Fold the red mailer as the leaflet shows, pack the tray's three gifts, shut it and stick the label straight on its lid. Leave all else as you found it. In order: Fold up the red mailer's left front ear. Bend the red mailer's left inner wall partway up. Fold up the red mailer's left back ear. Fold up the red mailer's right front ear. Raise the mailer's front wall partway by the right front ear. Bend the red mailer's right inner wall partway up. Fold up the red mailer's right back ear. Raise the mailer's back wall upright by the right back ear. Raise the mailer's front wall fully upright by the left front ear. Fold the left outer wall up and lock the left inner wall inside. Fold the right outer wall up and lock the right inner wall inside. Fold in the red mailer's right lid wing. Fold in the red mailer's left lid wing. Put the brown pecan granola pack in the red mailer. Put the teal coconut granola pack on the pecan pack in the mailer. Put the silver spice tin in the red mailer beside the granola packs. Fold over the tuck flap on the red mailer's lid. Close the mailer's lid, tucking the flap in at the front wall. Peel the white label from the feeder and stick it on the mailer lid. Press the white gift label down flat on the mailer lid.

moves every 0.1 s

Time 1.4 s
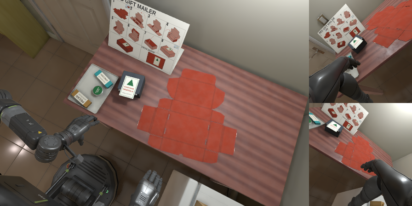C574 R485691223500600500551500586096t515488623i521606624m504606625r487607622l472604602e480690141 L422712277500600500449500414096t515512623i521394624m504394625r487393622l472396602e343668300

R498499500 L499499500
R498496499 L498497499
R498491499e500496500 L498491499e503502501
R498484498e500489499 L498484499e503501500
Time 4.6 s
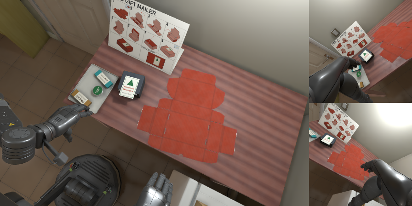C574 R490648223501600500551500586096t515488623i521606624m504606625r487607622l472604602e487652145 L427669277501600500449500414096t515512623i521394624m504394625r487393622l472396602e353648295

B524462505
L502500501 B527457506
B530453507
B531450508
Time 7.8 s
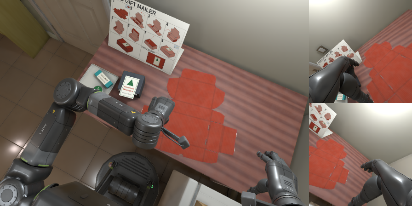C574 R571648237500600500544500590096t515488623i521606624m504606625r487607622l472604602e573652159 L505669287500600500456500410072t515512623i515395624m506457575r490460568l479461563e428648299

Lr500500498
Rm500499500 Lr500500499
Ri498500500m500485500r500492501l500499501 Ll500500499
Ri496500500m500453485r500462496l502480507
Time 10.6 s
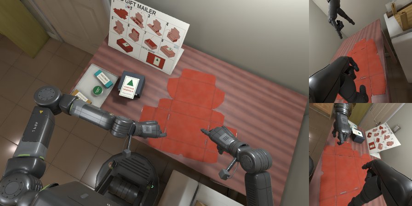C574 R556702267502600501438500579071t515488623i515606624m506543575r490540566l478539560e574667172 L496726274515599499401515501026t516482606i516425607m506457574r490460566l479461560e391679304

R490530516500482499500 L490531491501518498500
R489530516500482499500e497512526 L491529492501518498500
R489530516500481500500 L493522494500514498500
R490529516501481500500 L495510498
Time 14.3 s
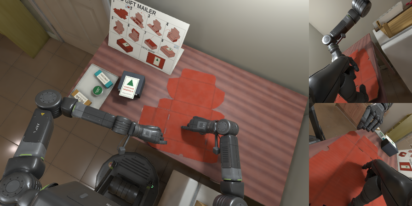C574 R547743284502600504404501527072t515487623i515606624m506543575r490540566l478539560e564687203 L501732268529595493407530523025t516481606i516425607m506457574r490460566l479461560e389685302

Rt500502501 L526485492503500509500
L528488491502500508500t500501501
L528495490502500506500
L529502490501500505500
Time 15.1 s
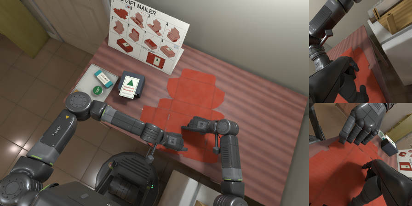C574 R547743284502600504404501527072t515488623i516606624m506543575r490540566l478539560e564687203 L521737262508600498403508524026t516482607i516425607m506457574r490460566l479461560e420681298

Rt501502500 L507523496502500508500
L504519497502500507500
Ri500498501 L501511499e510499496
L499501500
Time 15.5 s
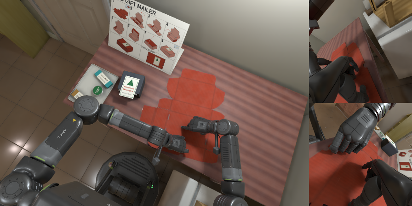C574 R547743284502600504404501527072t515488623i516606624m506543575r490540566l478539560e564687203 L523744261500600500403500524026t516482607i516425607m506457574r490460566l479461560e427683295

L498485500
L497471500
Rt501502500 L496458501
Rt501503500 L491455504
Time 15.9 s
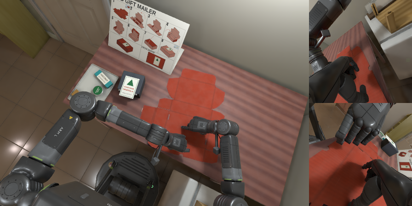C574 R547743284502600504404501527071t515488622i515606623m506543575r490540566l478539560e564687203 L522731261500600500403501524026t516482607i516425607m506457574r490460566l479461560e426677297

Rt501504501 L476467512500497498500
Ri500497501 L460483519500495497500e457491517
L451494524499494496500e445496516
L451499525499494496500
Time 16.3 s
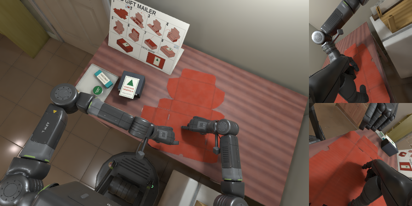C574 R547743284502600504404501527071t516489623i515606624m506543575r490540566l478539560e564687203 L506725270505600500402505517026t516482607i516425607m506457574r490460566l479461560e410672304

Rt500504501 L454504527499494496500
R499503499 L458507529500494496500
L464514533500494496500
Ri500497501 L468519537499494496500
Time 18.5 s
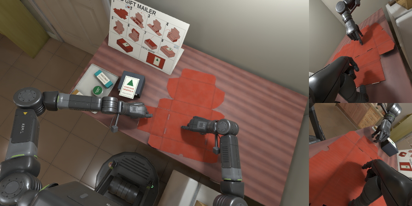C574 R547743284502600504404501527069t515490623i515605624m506543575r490540566l478539560e563687203 L480741301517599500401517500026t516482607i516425607m506457574r490460566l479461560e373678302

Ri500490502
Ri500490503
Ri500490502
Ri500489503
Rt500501500
Ri501489503
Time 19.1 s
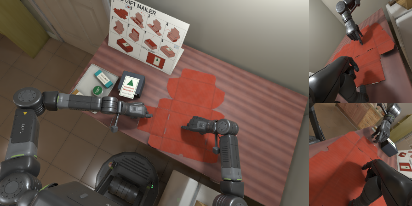C574 R546743284501600504404500527067t515491623i515603625m506543575r490540566l478539560e563687203 L480741301517599500401517500026t516482607i516425607m506457574r490460566l479461560e373678302

Ri501489502
hold
Rt501501500
Rt501501501
hold
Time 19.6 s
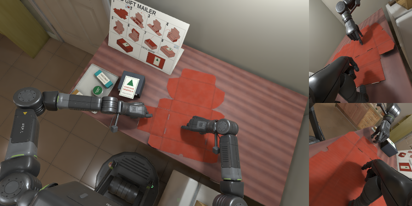C574 R546743284501600504404500527067t515491622i515602624m506543575r490540566l478539560e563687204 L480741301517599500401517500026t516482607i516425607m506457574r490460566l479461560e373678302

hold
hold
hold
hold
hold
hold
hold
hold
hold
hold
hold
hold
hold
hold
Rt501501500
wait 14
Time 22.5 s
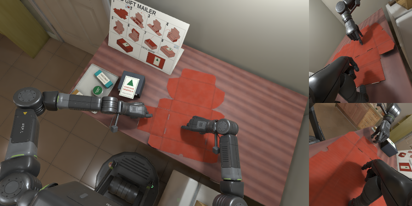C574 R546743284501600504404500527066t516491623i515602624m506543575r490540566l478539560e563687204 L480741301517599500401517500026t516482607i516425607m506457574r490460566l479461560e373678302

R502507498 L505499487500503499500
R503509498 L510499474500506499500
L515499463500509500500
R503509498i499489502 L518498457500510501500
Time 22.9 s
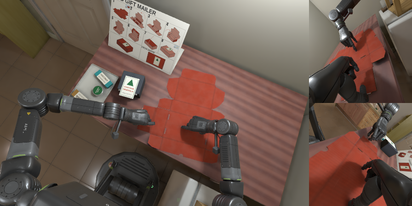C574 R546743284501600504404500527066t516491623i516602624m506543575r490540566l478539560e563687204 L484741289518598499402518509026t516482607i516425607m506457574r490460566l479461560e376680302

Rt500500499 L520499454500511500500
L520500455500511500500
Rt500501500 L517507465500508500500
Rt501501500 L513512477500505500500
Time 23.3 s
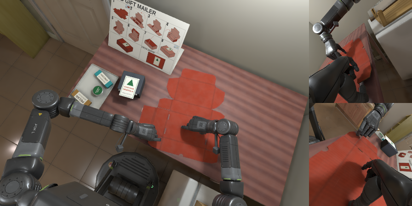C574 R546743284501600504404500527067t516491622i515602624m506543575r490540566l478539560e563687204 L492743272517598497404517522026t516482607i516425607m506457574r490460566l479461560e386684302

L508512490499502499500
L506507496499501498500
Rt502501501 L506503499499500496500
L508500498499500494500
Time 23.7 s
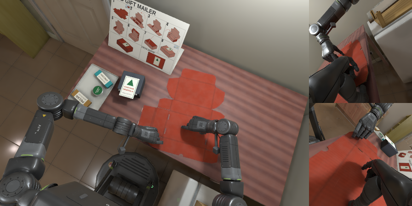C574 R546743284501600504404500527067t516491622i515602624m506543575r490540566l478539560e563687204 L495745270521598495405522523026t516482607i516425607m506457574r490460566l479461560e389688301

L507492498498500491500
Rt502501500 L507484498497500489500
L509478498e498496502
L512477496e509491505
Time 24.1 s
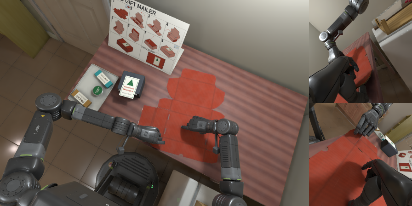C574 R546743284501600504404500527066t516491622i515602624m506543575r490540566l478539560e563687204 L497740269532595492408532522026t516482607i516425607m506457574r490460566l479461560e387689300

L517478495501500503500
L522481493502500507500
L526485492502500509500t500500499
L528490492502500508500
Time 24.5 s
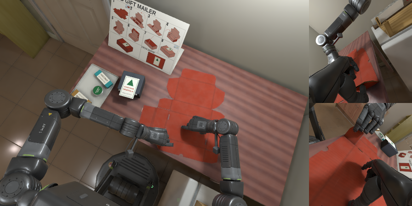C574 R546743284501600504404500527066t516491622i515602624m506543575r490540566l478539560e563688204 L507732266523597495406523523026t516482607i516425607m506457574r490460566l479461560e399684302

L529496491501500506500
Rt503501500 L528502492501500505500
L526509492502500506500
L523514493502500506500
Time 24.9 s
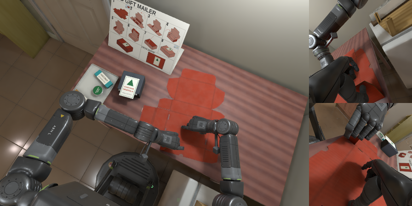C574 R546743284501600504404500527067t516491622i515602624m506543575r490540566l478539560e563688204 L518734262514599497404514524026t516482606i516425607m506457574r490460566l479461560e414683300

L518520494502500507500t501500500
L514524496502500508500
R502509498 L509524497502500508500
L505521498502500507500
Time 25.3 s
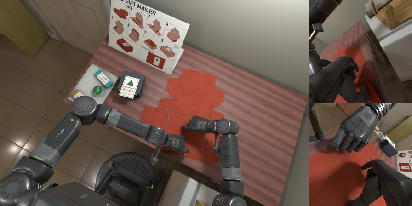C574 R546743284501600504404500527066t517491622i515602624m506543575r490540566l478539560e563688204 L523742261504600499403504524026t517482606i516425607m506457574r490460566l479461560e425684295

L501512499501499504500
L499501500
L499487500500500500500e500489504
L499473501
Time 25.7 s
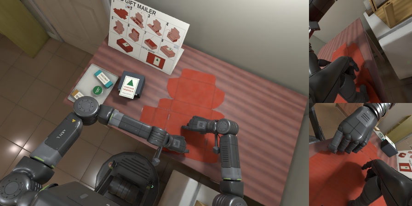C574 R546743284501600504404500527067t517491622i515602624m506543575r490540566l478539560e563688204 L523742260500600500403500524026t517482606i516425607m506457574r490460566l479461560e427683295

L497460502
L491456505t499500500
L476467512500497498500
L461483520500495497500
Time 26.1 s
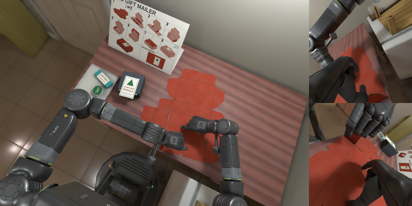C574 R547743284501600504404500527066t516491622i515602624m506543575r490540566l478539560e563687204 L519728263501600500403501522026t516482606i516425607m506457574r490460566l479461560e422675299

L453494525499494496500
L453499526499494496500e443500512
L454504528499494496500
L458508530499494496500
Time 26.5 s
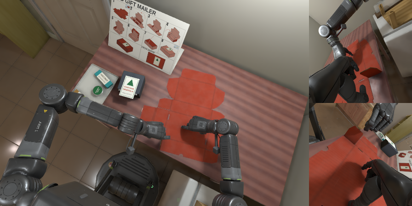C574 R546743284501600504404500527067t517491622i515602624m506543575r490540566l478539560e563688204 L500727274508600500401508513026t516482606i516425607m506457574r490460566l479461560e399675305

L464514533499494496500
L469519537500495496500
L475524539500495497500
L479526539499494497500
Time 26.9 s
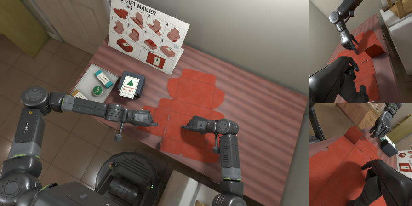C574 R546743284501600504404500527067t516491622i515602624m506543575r490540566l478539560e563688204 L486734289514599500401514505026t516482606i516425607m506457574r490460566l479461560e380679303

L483523534499495497500e479502495
L486518527500496497500
L493509516
L498504505
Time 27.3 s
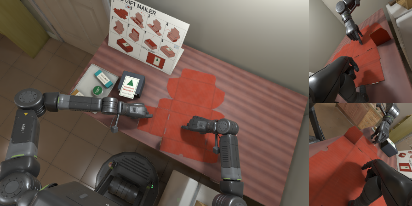C574 R546743284501600504404500527067t517491622i515602624m506543575r490540566l478539560e563688204 L481742300518598500402518500026t516482606i516425607m506457574r490460566l479461560e373680301

hold
hold
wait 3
L502500500
hold
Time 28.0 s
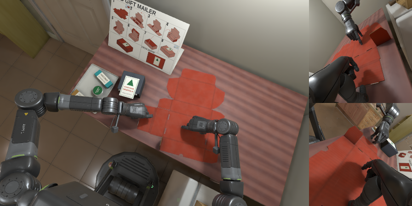C574 R546743284501600504404500527067t517491622i515602624m506543575r490540566l478539560e563688204 L481742300518598500402518500026t516482606i516425607m506457574r490460566l479461560e373680301

hold
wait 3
L503507499500500502500
L505514498500500504500
L505513498
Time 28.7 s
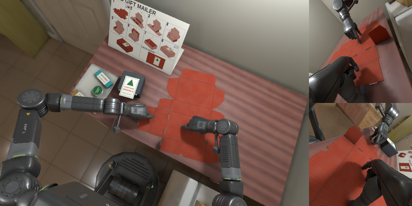C574 R546743284501600504404500527067t517491622i515602624m506543575r490540566l478539560e563688204 L482745300515599500401515500026t516482606i516425607m506457574r490460566l479461560e376681302

L505506499
Ri499489503 L506502499t501500500
L507501498500500499500
L507500498500500494500
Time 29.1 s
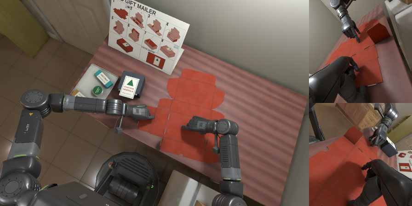C574 R546743284501600504404500527066t517491622i515601625m506543575r490540566l478539560e563688204 L483746300514599501401514500027t516483607i516425607m506457574r490460566l479461560e378682302

L505498498500500488500
L504496498500500484500
Rt502501501 L504492498500500484500t502496499
Ri500491502 L506487498500500488500
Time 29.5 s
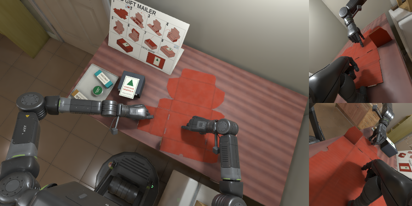C574 R546743284501600504404499527066t517490622i515600625m506543575r490540566l478539560e563688204 L483745300531595501405531500029t516484607i516425607m506457574r490460566l479461560e371685299

Ri500492501 L509481498499500493500t502495499
Rt501501500 L514478496499500498500
Ri500493501 L518477495500500502500t502494498
L524479494500500506500
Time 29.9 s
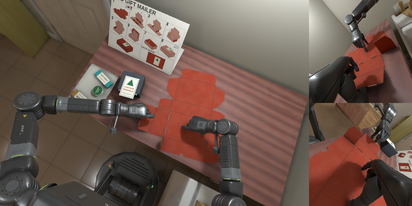C574 R546743284501600505404499527066t517490622i515600625m506543575r490540566l478539560e563688204 L486736299534594501406534500029t516484607i516425607m506457574r490460566l479461560e371683300

Ri500492502 L529483493499500509500t502493498
Ri501491502 L533489491499500509500
L534494491500499508500
L534501491500499507500
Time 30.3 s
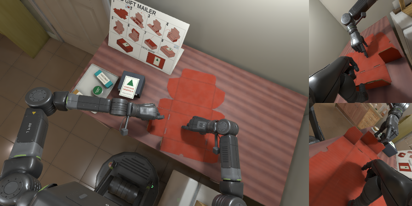C574 R546743284501600504404499527066t517491622i515601625m506543575r490540566l478539560e563688204 L497730296522597500403522500022t517478605i516425607m506457574r490460566l479461560e386680304

L531503493500500505500t501500501e537498502
L521494496500502503500t501502501
L511482502500504500500t500502501
L503477512500504499500t500503501
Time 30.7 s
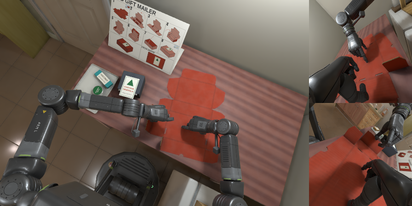C574 R547743284501600504404500527066t518491622i515601625m506543575r490540566l478539560e563687204 L506727294517599499402517502023t518479606i516425607m506457574r490460566l479461560e396677304

L501478522500504500500t499503501
L502486535500505500500
L505495545500506500500t499501500
L506505549500507500500
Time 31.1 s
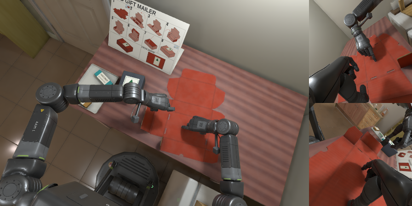C574 R546743284501600504404500527066t518491622i515601625m506543575r490540566l478539560e563687204 L507722307517598498402517509026t517482607i516425607m506457574r490460566l479461560e398674305

L505515547500507500500
L502530532500507500500
Rt500501500i501490502 L498541517501507500500
L496542505501506500500
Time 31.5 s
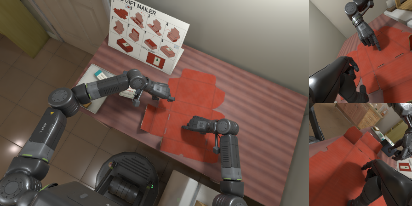C574 R547743284501600504404499527066t518491622i515601625m506543575r490540566l478539560e563687204 L508730321517598496403517518026t516482606i516425607m506457574r490460566l479461560e406682302

Rt499501500 L496535501501504500500e505517493
Ri500490502 L498519499501502499500e502508497
L499506499
hold
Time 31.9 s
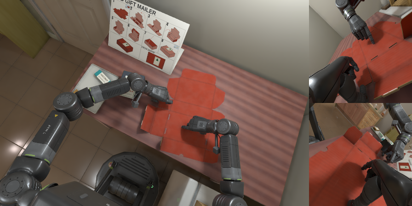C574 R547743284501600504404499527066t518491622i516601625m506543575r490540566l478539560e563687204 L507742321517598496404518523026t516482606i516425607m506457574r490460566l479461560e407687300

L500500500
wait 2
Rt498501500
L500500500
L501506500500500502500
L503513499501500504500
